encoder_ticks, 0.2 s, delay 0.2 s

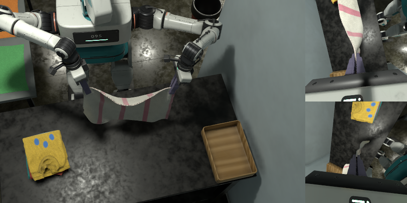R joints 151 26 -117 96 -41 74 131, 422 -56 393, 21 22 -95, -93 -27 -26, 3. L joints 105 69 -70 105 109 -105 -47, 420 310 320, 17 -22 -96, -99 -2 -17, 5. Torso joints 284. Base. Camera 1182 7 1882, -41 12 -90, 13 99 7
3763,2342,718,3143,1583,2895,3538,3,3246,2829,1250,3241,3293,852,1516,5,284,0,0,2048

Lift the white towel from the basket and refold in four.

3768,2360,684,3186,1589,2842,3647,0,3284,2788,1254,3233,3258,794,1543,7,284,0,0,2048
